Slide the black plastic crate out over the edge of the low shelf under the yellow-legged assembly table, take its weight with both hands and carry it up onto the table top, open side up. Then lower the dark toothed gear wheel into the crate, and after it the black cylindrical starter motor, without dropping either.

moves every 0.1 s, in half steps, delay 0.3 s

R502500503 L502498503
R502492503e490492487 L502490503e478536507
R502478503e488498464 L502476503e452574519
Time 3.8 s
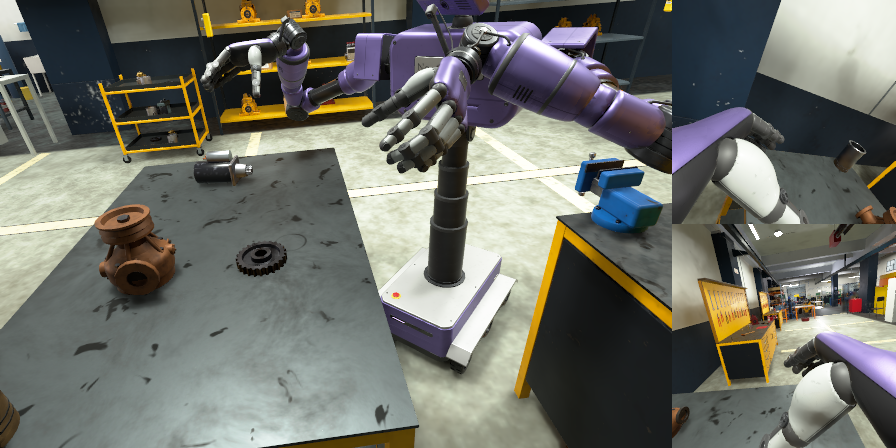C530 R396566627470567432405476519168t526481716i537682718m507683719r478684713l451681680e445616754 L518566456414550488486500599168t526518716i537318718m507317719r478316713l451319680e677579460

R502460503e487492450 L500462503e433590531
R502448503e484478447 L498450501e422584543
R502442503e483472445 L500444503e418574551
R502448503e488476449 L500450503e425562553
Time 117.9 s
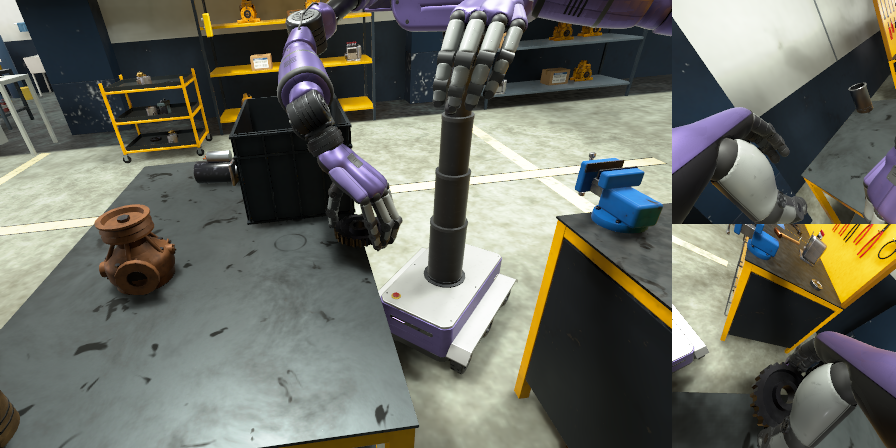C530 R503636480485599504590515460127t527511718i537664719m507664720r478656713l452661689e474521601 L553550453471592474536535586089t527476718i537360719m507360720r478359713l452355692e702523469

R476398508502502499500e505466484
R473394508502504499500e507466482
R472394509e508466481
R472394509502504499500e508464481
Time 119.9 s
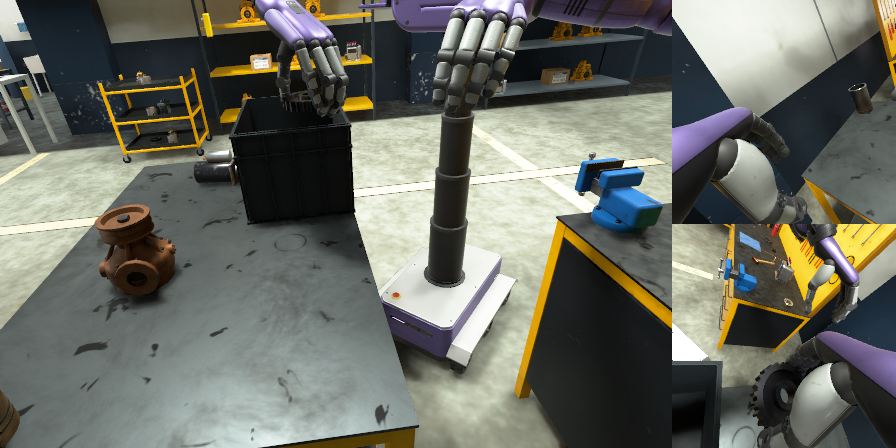C530 R475555510487599506584514447126t527511718i537664719m507664720r478656713l452661689e435475639 L553550453471592475536535586089t527476718i537360719m507360720r478359713l452355692e702524469

R488484595505504496500e479508551
R488484595505504496500e480512556
R488484595e483510553
R488486595505502496500e486508554
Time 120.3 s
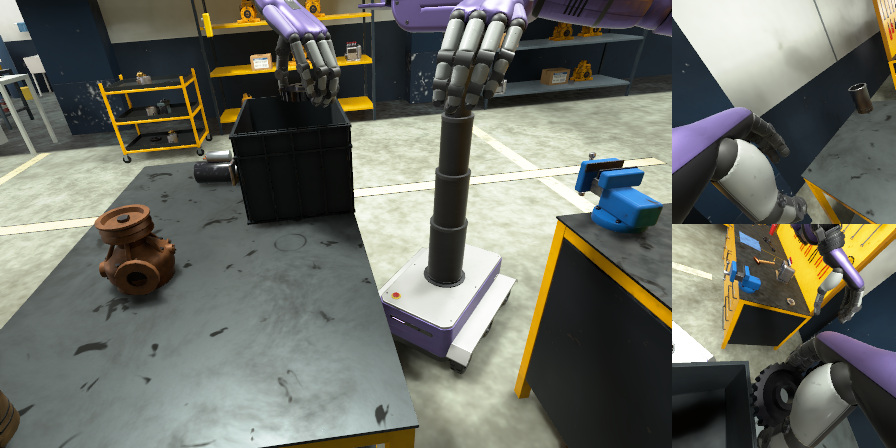C530 R472554530488599506582513444126t527511718i537664719m507664720r478656713l452661689e427473659 L552550453471592475536535586089t527476718i537360719m507360720r478359713l452355692e702524469

R489486594505504496500e488508557
R489486594505504496500e489512559
R490486596503504498500e493510556
R492486595503504498500e495508556
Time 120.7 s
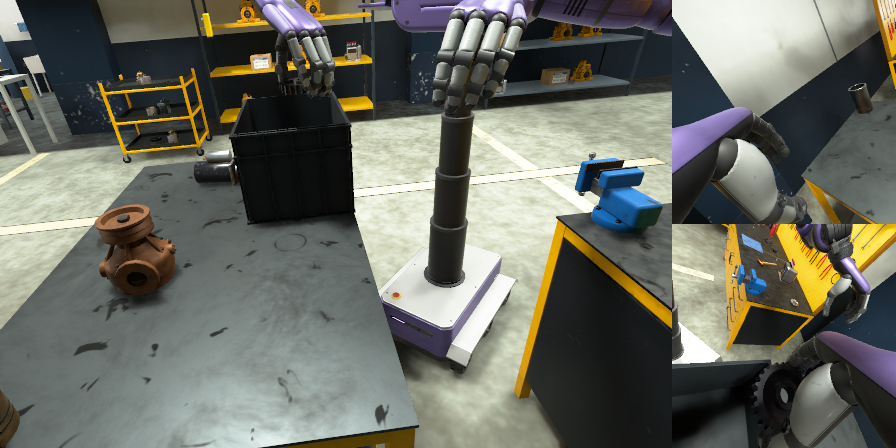C530 R469554553489599506580513442126t527511718i537664719m507664720r478656713l452661689e422474680 L552550453471592475536535586089t527476718i537360719m507360720r478359713l452355692e702524469

R493490596e497516555
R492496595505502496500e499514558
R489508591505504496500e501518554
R490524589505504496500e503524550
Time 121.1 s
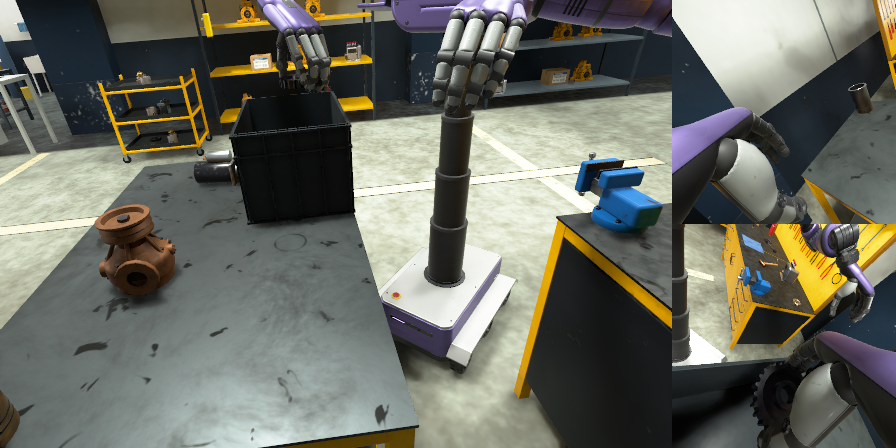C530 R467554570489599506579512440126t527511718i537664719m507664720r478656713l452661689e420476701 L552550453471592475536535586089t527476718i537360719m507360720r478359713l452355692e702524469

R493538579504502495500e504524542
R496554566e503528530
R498560550505502496500e500530507
R500562536505502496500e498528494
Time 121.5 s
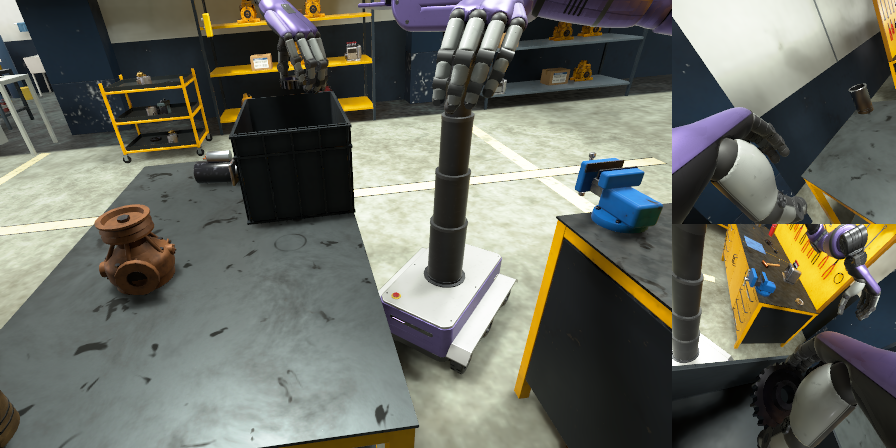C530 R465561589491599506578511438126t527511718i537664719m507664720r478656713l452661689e422480721 L552550453471592475536535586089t527476718i537360719m507360720r478359713l452355692e702524469

R499554521e495520481
R501540514e495514474
R502514506499500498500e494508472
Re495506474
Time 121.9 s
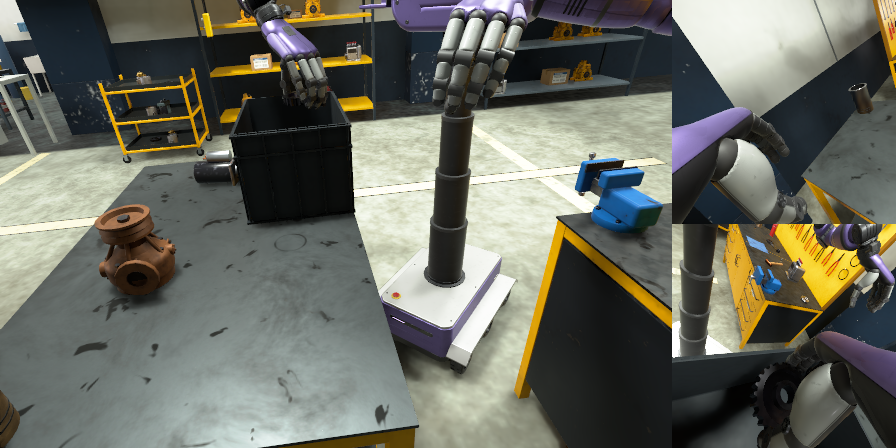C530 R464577597493599508577510437126t527511718i537664719m507664720r478656713l452661689e423485728 L552550453471592474536535586089t527476718i537360719m507360720r478359713l452355692e702524469

hold
hold
R505508504
R504532502
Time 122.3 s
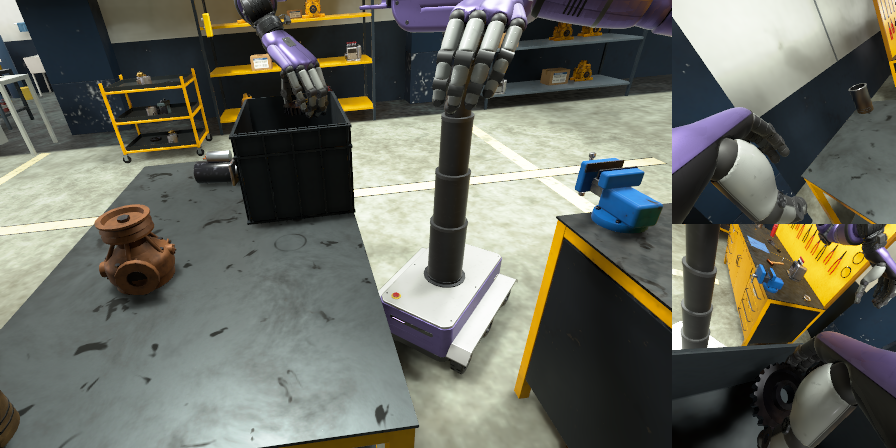C530 R464580597494599508577510437126t527511718i537664719m507664720r478656713l452661689e423486728 L552550453471592474536535586089t527476718i537360719m507360720r478359713l452355692e702524469

R502556503499500498500e492524463 Le487508500
R501568502498500497500e493526465
R505576504e493528465
R505578504494500499500e495536461
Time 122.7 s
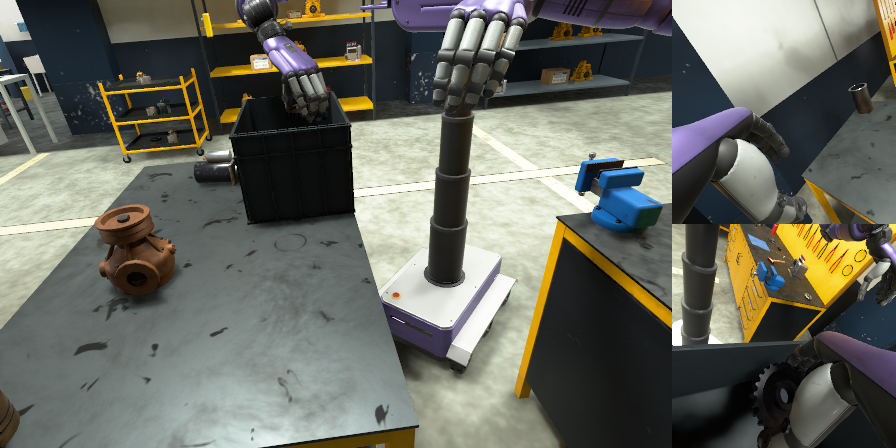C530 R464591597495599509577510437126t527511718i537664719m507664720r478656713l452661689e423489726 L552550453471592474536535586089t527476718i537360719m507360720r478359713l452355692e702524469

R505580504493500498500e496538465
R504576502e497538467
R504570505493500498500e498538468
R504564505493500498500e500540470
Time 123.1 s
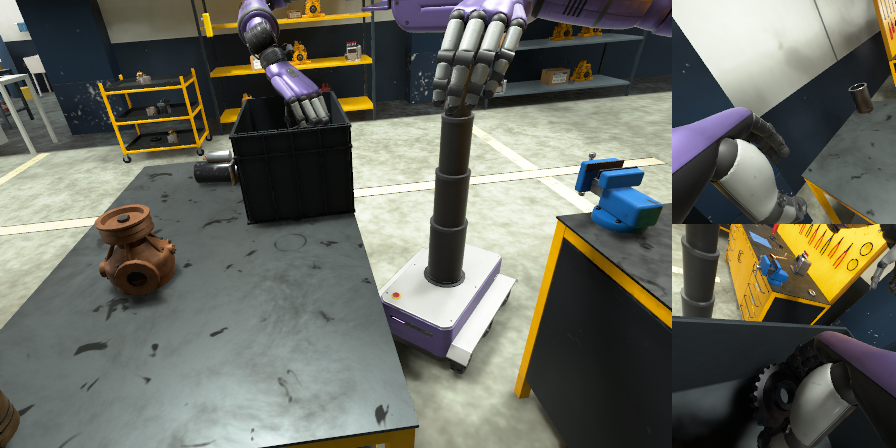C530 R464609597497600508578508438126t526511718i537664719m507664720r478656713l452661689e423495723 L553550453471592474536535586089t527476718i537360719m507360720r478359713l452355692e702524469

R505558504493500498500e500538470
R505552504e499532466
R504546502494502499500e500532467
R502542503494502499500e501532472
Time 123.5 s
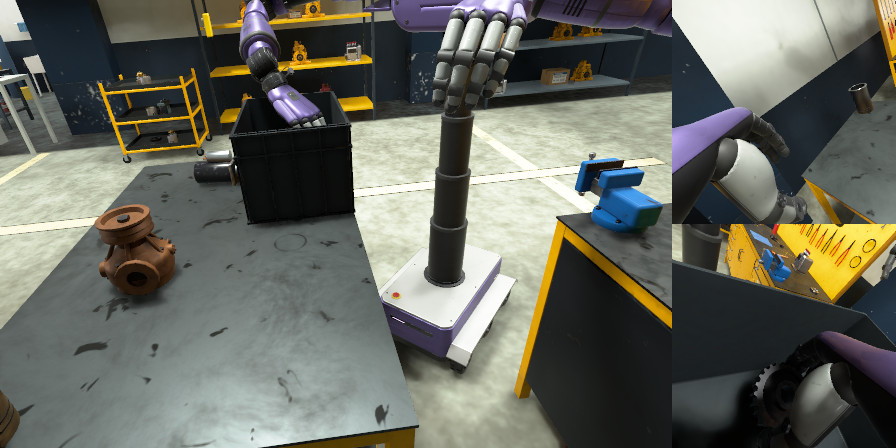C530 R464626597499600507578505438126t526511718i537664719m507664720r478656713l452661689e423503720 L552550453471592474536535586089t527476718i537360719m507360720r478359713l452355692e702524469

R502536503494500499500e501530472
R504530505e501530469
R504522502494500499500e501526472
R504518502e501524472
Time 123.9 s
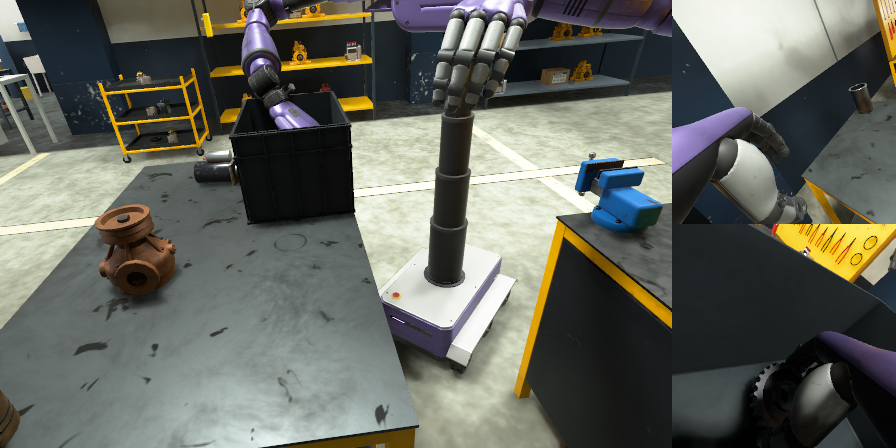C530 R464639597501600506578503437127t526511718i537664719m507664720r478656713l452661689e423508717 L552550453471592474536535586089t527476718i537360719m507360720r478359713l452355692e702524469

R502512503e502522476
R502506503e502520476
R502498503e500514477
Re500510477
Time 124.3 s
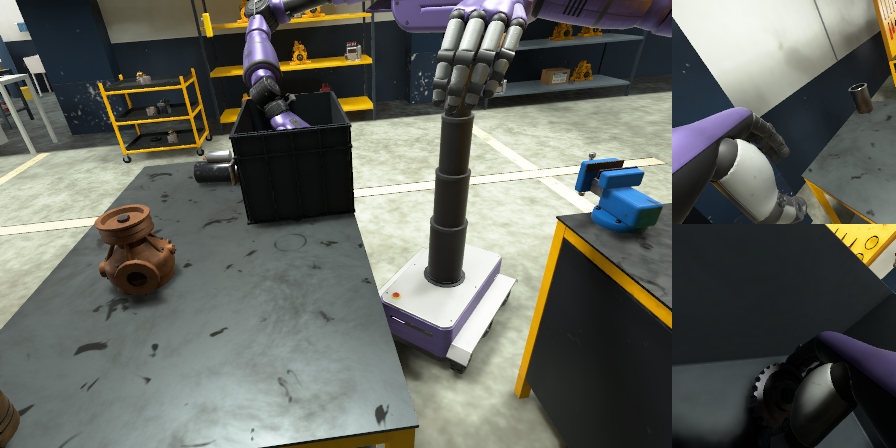C530 R464647597502600504578501437127t526511718i537664719m507664720r478656713l452661689e424512716 L552550453471592474536535586089t527476718i537360719m507360720r478359713l452355692e702524469

hold
hold
hold
R504488502
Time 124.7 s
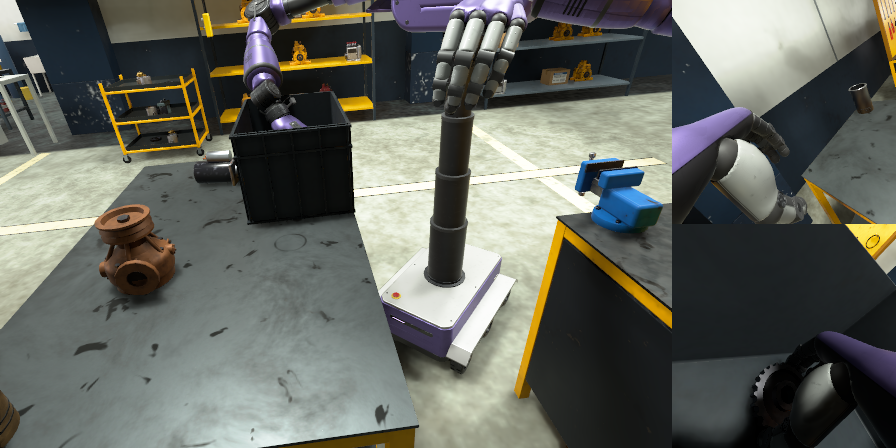C530 R464648597501600504578501437126t526511718i537664719m507664720r478656713l452661689e424513716 L552550453471592474536535586089t527476718i537360719m507360720r478359713l452355692e702524469

R504492502
R504492502
R502492503
R502496503
R502498503
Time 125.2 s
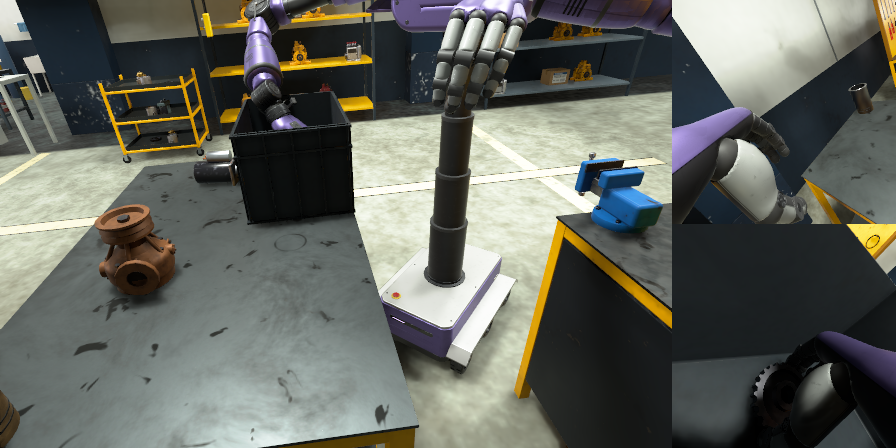C530 R464649597501600503578501437126t526511718i537664719m507663719r478656713l452661689e424513716 L552550453471592474536535586089t527476718i537360719m507360720r478359713l452355692e702524469

R504484502500500500500
hold
R503484500
hold
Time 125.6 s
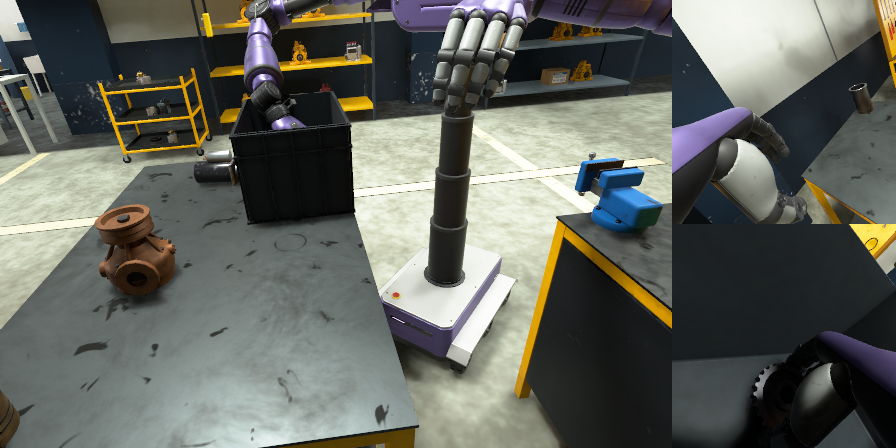C530 R464649597502600502578499437126t526511718i537664719m507663719r478656713l452661689e424514717 L553550453471592474536535586089t527476718i537360719m507360720r478359713l452355692e702524469

hold
hold
R503486500500502503500t501529499i499484502m500490500r500501500
R503500500t500511500i500494501m500496500r500501500
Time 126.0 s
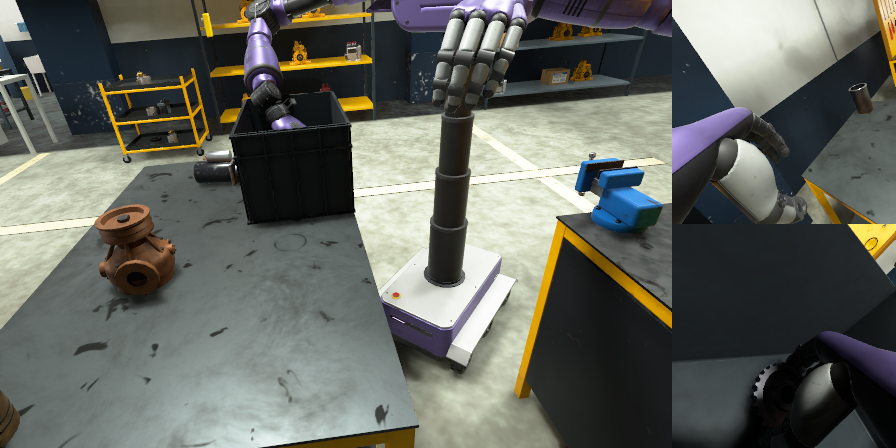C530 R464649597502600503578500437126t526511718i537664719m507663719r478656713l452661689e424514716 L553550453471592474536535586089t527476718i537360719m507360720r478359713l452355692e702524469

R504500502501500502500t500499500i500501500m500501500l500501500
Rt500498500i500502500m500503500r500502500l500502499
Rt500498500i500503500m500504500r500503500l500503499
Rt500498500i500504500m500503500r500505500l500506498
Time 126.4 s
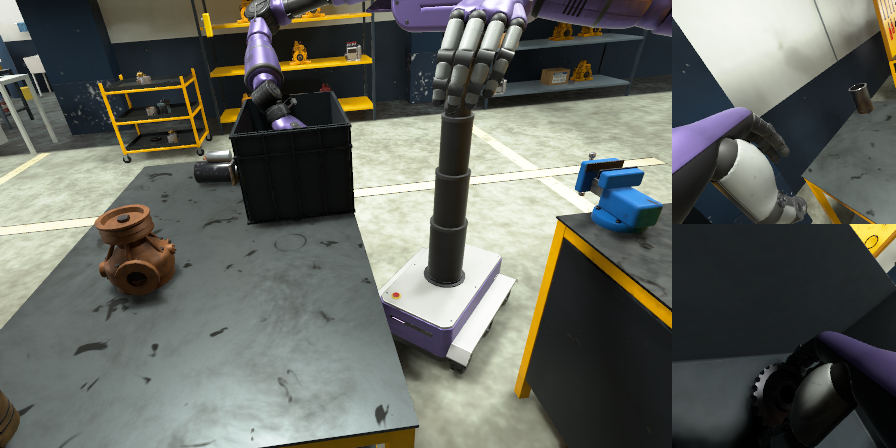C530 R464649597502600502578500437128t526509718i537664720m507663719r478657713l452661689e424514716 L553550453471592474536535586089t527476718i537360719m507360720r478359713l452355692e702524469

Rt500485500i500509500m500510500r500515500l499516493
Rt500480499i499508500m500510500r500515500
Rt500486499i499503500m500510500l499508496
Rt500497500m501506500
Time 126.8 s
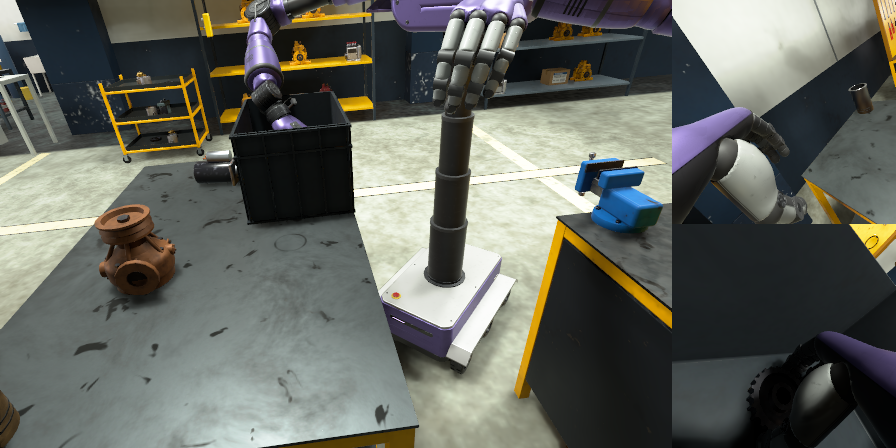C530 R465649597501600503578501437137t526505718i538669719m507668719r478661713l452665688e424514716 L553550453471592474536535586089t527476718i537360719m507360720r478359713l452355692e702524469

R500502503
R501504504l500499500
R501504504m500501500
Rl500499501
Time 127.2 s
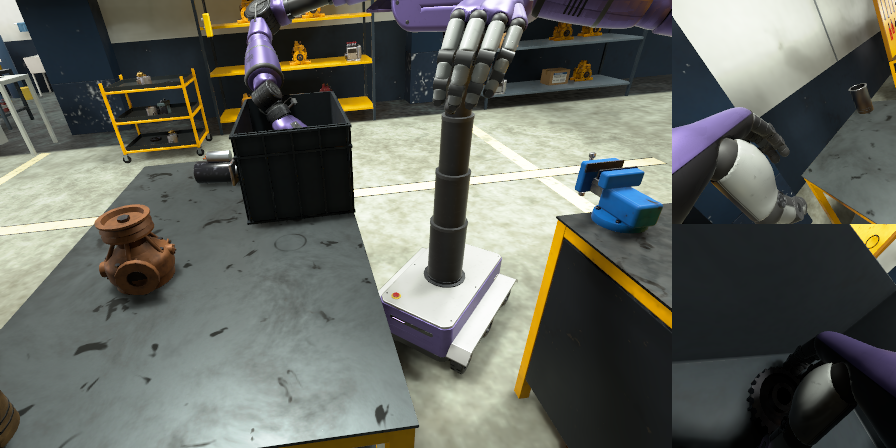C530 R464649597501600503578501437161t526489718i537674720m507679719r478675713l451675683e424514716 L553550453471592474536535586089t527476718i537360719m507360720r478359713l452355692e702524469

Rm500499500l500501500
hold
R502494503
R502476503m500498501
